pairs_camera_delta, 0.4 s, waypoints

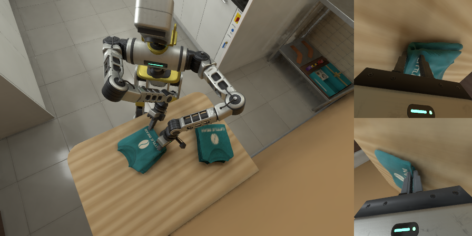R -151 56 995, -43 82 37, 49 -13 86, 5. L -82 158 957, -35 56 75, -68 40 -61, 32. Base. Camera 1768, 12 -41 -91

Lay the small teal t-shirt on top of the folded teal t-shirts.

R: position x=+0 y=+0 z=+0 rotation rx=+0.0 ry=-0.1 rz=+0.0 grip=-5 | L: position x=+6 y=-5 z=+0 rotation rx=-15.4 ry=-17.7 rz=+5.8 | base forward=+0 left=+0 turn_left=+0.0
